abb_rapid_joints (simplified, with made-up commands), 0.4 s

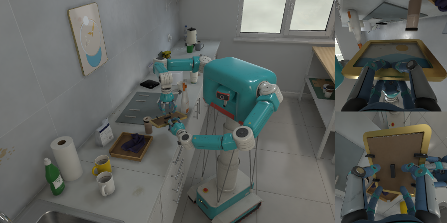R joints 89 44 -68 98 96 -95 37, 451 -124 1082, 0 0 -100, 82 57 0, 64, tips 0 -39 123, 38 0 123, 0 38 123, -38 0 123. L joints 65 32 -76 76 -2 45 25, 462 -58 1039, -18 -98 -1, 70 -12 -71, 10, tips 0 12 120, 12 0 121, 0 -11 122, -10 0 122. Torso joints 497. Base. Camera 1083 966 1852, -43 -74 -53, -85 53 -5
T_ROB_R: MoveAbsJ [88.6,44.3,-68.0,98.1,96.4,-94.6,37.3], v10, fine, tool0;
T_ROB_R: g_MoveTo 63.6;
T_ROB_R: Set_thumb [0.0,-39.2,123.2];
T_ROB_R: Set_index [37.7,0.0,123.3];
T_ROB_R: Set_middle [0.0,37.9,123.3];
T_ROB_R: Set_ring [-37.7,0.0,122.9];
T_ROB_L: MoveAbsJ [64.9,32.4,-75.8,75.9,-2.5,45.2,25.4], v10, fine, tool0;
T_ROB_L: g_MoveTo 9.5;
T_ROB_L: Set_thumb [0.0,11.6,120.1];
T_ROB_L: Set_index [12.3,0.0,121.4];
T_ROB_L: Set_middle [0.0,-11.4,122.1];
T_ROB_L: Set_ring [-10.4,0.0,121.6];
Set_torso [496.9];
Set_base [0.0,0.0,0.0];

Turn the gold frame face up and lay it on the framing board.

T_ROB_R: MoveAbsJ [88.8,56.2,-63.0,105.2,102.0,-99.1,34.3], v300, fine, tool0;
T_ROB_R: g_MoveTo 126.1;
T_ROB_R: Set_thumb [0.0,-72.1,123.5];
T_ROB_R: Set_index [73.1,0.0,123.8];
T_ROB_R: Set_middle [0.0,72.2,123.6];
T_ROB_R: Set_ring [-72.8,0.0,123.4];
T_ROB_L: MoveAbsJ [71.2,35.7,-80.6,79.7,-4.7,41.1,31.2], v80, fine, tool0;
T_ROB_L: g_MoveTo 0.0;
T_ROB_L: Set_thumb [0.0,-10.8,103.3];
T_ROB_L: Set_index [-22.4,0.0,89.7];
T_ROB_L: Set_middle [-1.0,24.6,86.1];
T_ROB_L: Set_ring [25.0,0.0,87.9];
Set_base [-0.1,0.0,0.0];
